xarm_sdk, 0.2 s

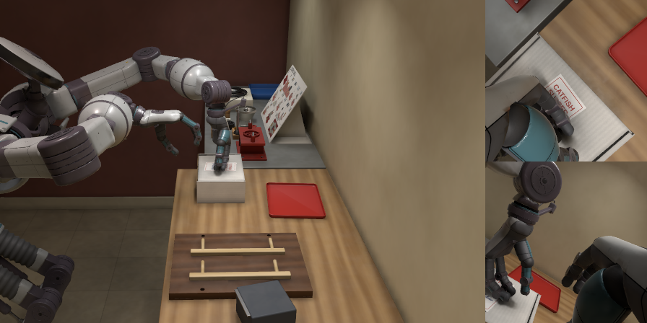R 660 -77 221, 50 1 -87, 87 1 50, 59, tips 22 18 153, 30 98 155, 5 98 154. L 778 2 119, -10 -72 -69, -14 -68 73, 19, tips 22 -38 153, 30 -78 155, 5 -78 154. Base. Camera 740 -1707 866, 6 92 -40, 100 -6 3
right.set_servo_cartesian([660.4, -76.7, 221.4, 149.9, -0.2, 90.5])
right.set_gripper_position(424)
right.move_thumb(21.5, 18.1, 152.8)
right.move_index(30.1, 97.7, 154.6)
right.move_middle(5.4, 97.8, 154.2)
left.set_servo_cartesian([778.4, 2.5, 119.4, 133.5, -1.7, -9.6])
left.set_gripper_position(139)
left.move_thumb(21.7, -38.1, 153.3)
left.move_index(29.7, -78.3, 154.7)
left.move_middle(4.9, -77.6, 154.2)
base.move(0.0, 0.0, 0.0)

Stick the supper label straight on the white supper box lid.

right.set_servo_cartesian([661.5, -76.5, 220.6, 150.0, -0.2, 90.5])
right.set_gripper_position(425)
right.move_thumb(21.7, 17.8, 152.8)
right.move_index(30.1, 97.9, 154.6)
right.move_middle(5.4, 97.9, 154.1)
left.set_servo_cartesian([811.1, -0.4, 116.5, 133.0, -2.0, -9.5])
left.set_gripper_position(160)
left.move_thumb(21.8, -38.0, 153.3)
left.move_index(29.7, -78.5, 154.8)
left.move_middle(5.9, -83.6, 156.2)
base.move(0.0, 0.1, 0.0)
